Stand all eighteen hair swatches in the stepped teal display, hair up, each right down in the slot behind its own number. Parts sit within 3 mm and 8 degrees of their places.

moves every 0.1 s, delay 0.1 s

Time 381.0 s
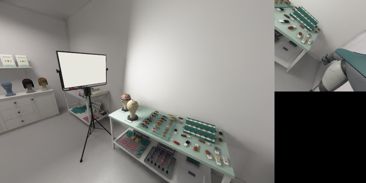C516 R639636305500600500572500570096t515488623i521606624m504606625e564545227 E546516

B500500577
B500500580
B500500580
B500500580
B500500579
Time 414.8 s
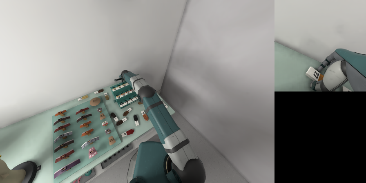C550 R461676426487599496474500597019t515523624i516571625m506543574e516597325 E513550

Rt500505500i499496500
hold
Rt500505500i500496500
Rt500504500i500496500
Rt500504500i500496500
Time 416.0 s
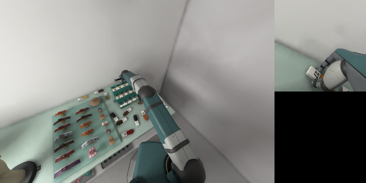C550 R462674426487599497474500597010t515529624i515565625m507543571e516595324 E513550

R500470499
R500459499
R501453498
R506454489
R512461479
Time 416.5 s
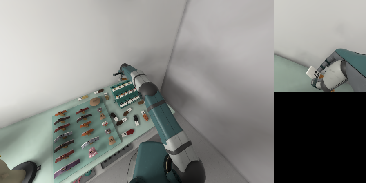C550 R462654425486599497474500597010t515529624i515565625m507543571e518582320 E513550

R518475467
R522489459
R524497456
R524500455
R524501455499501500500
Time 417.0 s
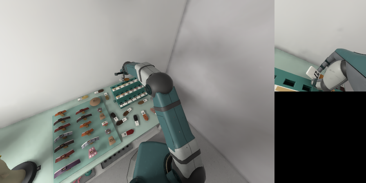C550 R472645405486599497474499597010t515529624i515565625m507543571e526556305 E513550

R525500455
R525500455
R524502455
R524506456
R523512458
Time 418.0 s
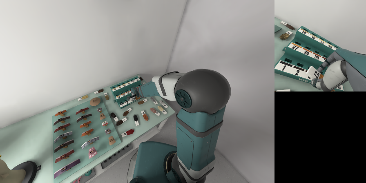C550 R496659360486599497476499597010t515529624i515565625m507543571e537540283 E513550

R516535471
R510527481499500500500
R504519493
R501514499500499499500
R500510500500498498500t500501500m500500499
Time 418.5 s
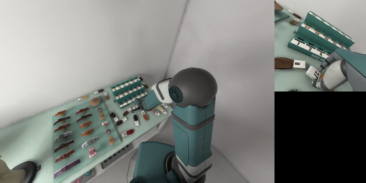C550 R502674349487599497477500597010t515529624i515565625m507543571e534543289 E513550

R500504500500498499500i500499500
Rt500499500i500501500m500500501
Rt500497500i500504500m500500501
Rt500495500i500506500
Rt500494500m500500501
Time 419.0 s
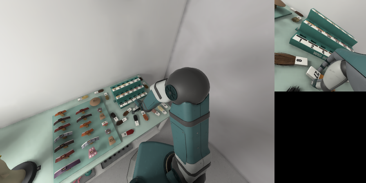C550 R502676349488599497475500597014t515527624i515568625m507543572e534544290 E513550

Rm500500502
R500500500t500497500
R500499500i500501500
R500494500
R500488500m499500501
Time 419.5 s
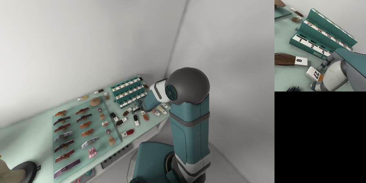C550 R502675349488599497475500597021t515521624i515572625m507543573e534543289 E513550

R500485500
R500485500
R500491500
hold
hold
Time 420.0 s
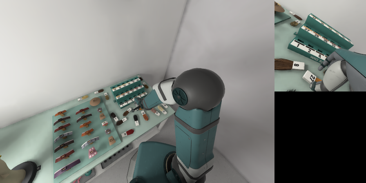C550 R502669349488599497475500597022t515521624i515573625m506543574e536540285 E513550

hold
R499490511500500500500i500501500
R497479523501500499500t500503500i500499500m500500499
R496470532t500502500i500498500m501500500
R495467537500500499500t500502500m500500499
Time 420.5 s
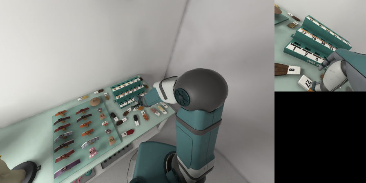C550 R501663356489599498475500597020t515522624i515572625m506543574e538539283 E513550

R494465543500500498500t500500501m500500501
R494466547501500498500t500502500i500499500m500500499
R493474551501499498500t500499500m500500501
R493483555501499498500t500499500
R492492558501499498500t500499500
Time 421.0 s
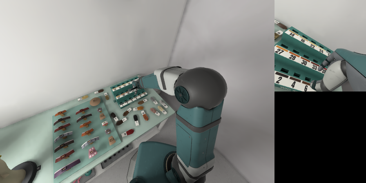C550 R497647381493600498474500597019t515523624i515571625m506543574e536543291 E513550

R492497558502498498500
R492500558502498497500
R492500559502498498500
R492500559502498498500
R492502558502498498500
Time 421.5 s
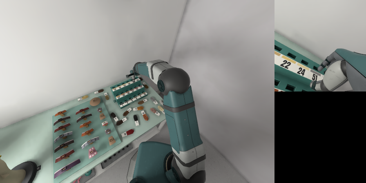C550 R493645413498600499471500596019t515523624i515571625m506543574e531561311 E513550

R492509555502498498500
R493518550501498498500
R496533534
R498545517502498499500
R499545506
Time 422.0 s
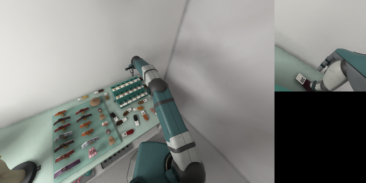C550 R490656436502600499468501595019t515523624i515571625m506543574e528590327 E513550

R500539502
R500523501501499500500
R500508500
hold
R500500499500500500500
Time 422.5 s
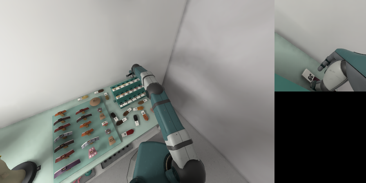C550 R490669438503600501466500594019t515523624i515571625m506543574e527595329 E513550

hold
R500503500
R500507500
R500511500
R500512500
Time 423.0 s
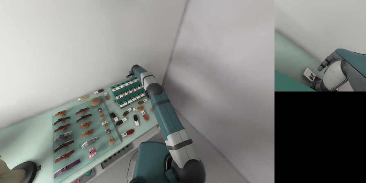C550 R490672437503600501466500594019t515523624i515571625m506543574e527597329 E513550

R499511501
R499509501
R500506500
hold
hold
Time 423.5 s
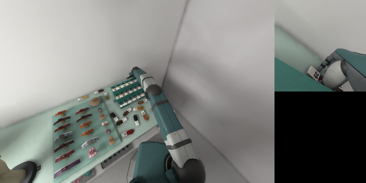C550 R489676438503600501466500594019t515523624i515571625m506543574e527599330 E513550

Rt500505500i500497500
hold
Rt500505500i500496500
Rt500505500i500496500
Rt500505500
Rt500505500i500496500
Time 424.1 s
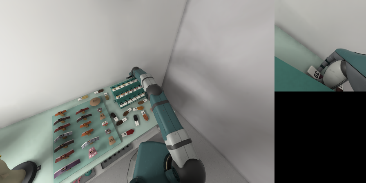C550 R489676438503600501466500594011t515529625i516566625m506543574e527599330 E513550

Rt500502499i500498499m500501500
Rm500500498
Rm500500497
R500495500m500500497
R500488500
R500479500
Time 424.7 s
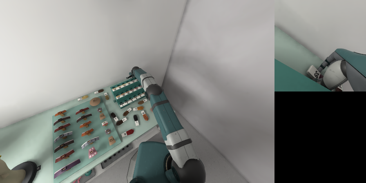C550 R489673438503600501466500594010t515529624i515566625m506544571e527598329 E513550

R500471500
R500460499
R501453498
R505453489
R510460479499501500500
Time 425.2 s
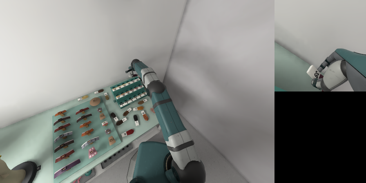C550 R490653436503600501466500594010t515529624i515566625m506544571e528585325 E513550

R515474467
R519489458500501500500
R521497453500501500500
R521499453499501500500
R521501453
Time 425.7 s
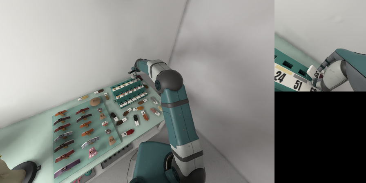C550 R500645414502600502468499595010t515530624i515566625m506544571e534558309 E513550

R521501453499501500500
R522500453499501500500
R522501454499501500500
R521505455499502500500
R521509455
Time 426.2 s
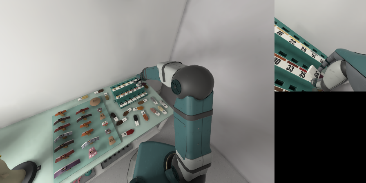C550 R511646389502600502471499596010t515530624i515566625m506544571e541543291 E513550

R520517457499501499500
R518525460499501500500
R517531464499502500500
R516534466
R516535467499502500500
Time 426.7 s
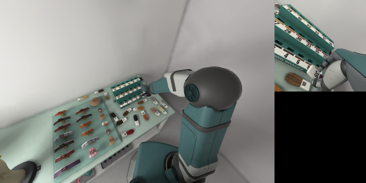C550 R520660367503600502473499596010t515530624i515566625m506544571e543539285 E513550

R515535468
R511529477
R506522488
R503517496
R501512499500500500500i500499500m500500499
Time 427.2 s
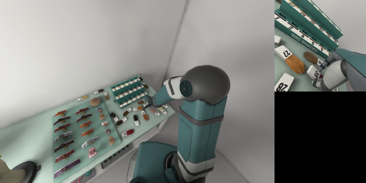C550 R525674357503600501475500597010t515529624i515566625m506544571e543543291 E513550

R500507500t500501500
R500502500t500499500i500501500m500500501
Rt500497500i500503500m500500501
Rt500495500i500505500
Rt500495500
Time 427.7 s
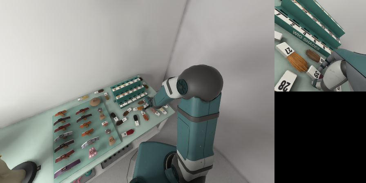C550 R525676357503600501475500597014t515527624i516569625m506544571e542543292 E513550

Ri500501500
Rt500497500
R500499500t500499500
R500494500
R500488500t500498500m500500501
R500485500i499501500m500500502
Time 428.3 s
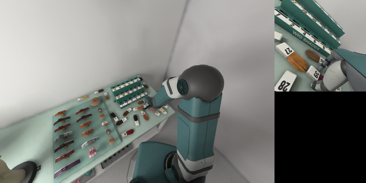C550 R525674357503600501475500597019t515523624i516570625m506544571e543542290 E513550

R500486500
R500491500i500502500m500500502
hold
R500499500
hold
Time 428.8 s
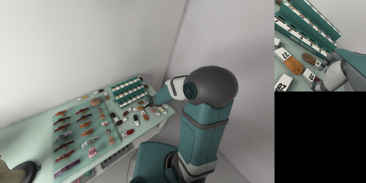C550 R525669357503600501475500597021t515522624i515573625m506543574e544540286 E513550

R500499502t501495500i500505500
R500495514500502501500
R500490528500505503500t500496500
R500485541500508505500
R500482549501510506500
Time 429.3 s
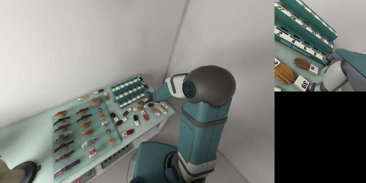C550 R525665368499600501482499598028t515517624i515577625m506543574e544541289 E513550

R500481554502512508500
R500480556502514509500
R500479557502514510500
R500479557502515511500
R501479557503515512500
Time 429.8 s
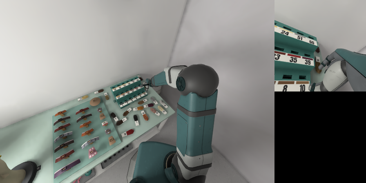C550 R524654398482598505508496600029t515517624i515577625m506543574e544548299 E513550

R500481557503515512500
R497490557503514512500
R493501557503513512500
R489517553503511512500
R485529549503510511500
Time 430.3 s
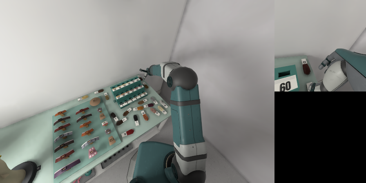C550 R520652429464592516533497594029t515517624i515578625m506543574e543563316 E513550

R483535545503508510500
R483535541502507509500
R485530535502505507500
R488525528502503505500
R493515517
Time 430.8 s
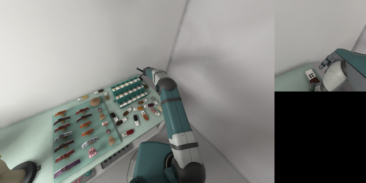C550 R512668450453585522544500590029t515517624i515578625m506543574e539590330 E513550

R498506506
hold
hold
R500505500
R500509500
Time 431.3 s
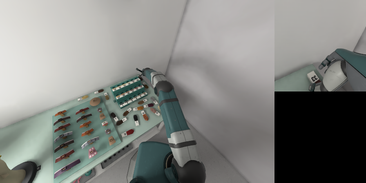C550 R511670451453585523544500590029t515517624i515577625m506543574e539594331 E513550

R499511500
R499511500
R500511500
R500510500
R500505500
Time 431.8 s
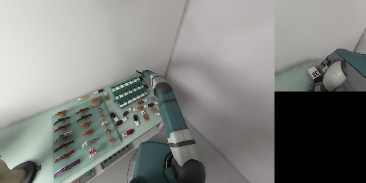C550 R511676451453585523544500590029t515517624i515577625m506543574e539598332 E513550

hold
Rt500505500i500496500
hold
Rt500505500i500496500
Rt499504500i500496500
Rt499504500
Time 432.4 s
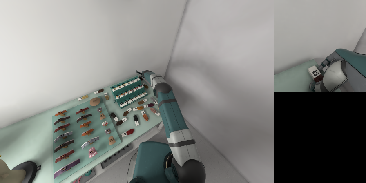C550 R511676451453585523544500590023t516521624i515573625m506543574e538598332 E513550

Ri500497500
Rt499504500i500497500
Rt499504500i500497500
Rt499504500i500497500
Rt499505500i500497500
